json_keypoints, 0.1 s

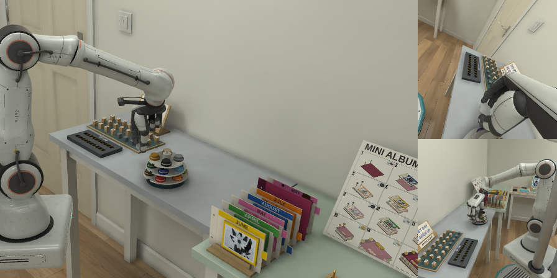R 414 259 898, 1 0 -100, -17 99 0, 27, tips 21 41 176, 34 89 178, 9 89 178, -14 57 86, -29 57 77. Base. Camera 333 -1245 1595, 19 90 -40, 98 -17 8
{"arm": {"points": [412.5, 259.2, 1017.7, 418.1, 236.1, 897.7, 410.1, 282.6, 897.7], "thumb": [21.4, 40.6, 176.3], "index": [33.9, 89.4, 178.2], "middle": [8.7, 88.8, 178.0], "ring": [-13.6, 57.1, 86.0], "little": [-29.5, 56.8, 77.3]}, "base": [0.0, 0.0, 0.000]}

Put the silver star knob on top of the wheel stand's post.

{"arm": {"points": [440.8, 231.5, 1048.2, 445.8, 215.6, 928.3, 436.5, 246.3, 928.1], "thumb": [22.5, 52.7, 173.2], "index": [33.0, 83.6, 176.1], "middle": [8.6, 83.0, 175.2], "ring": [-14.6, 58.1, 82.0], "little": [-29.5, 57.8, 74.3]}}
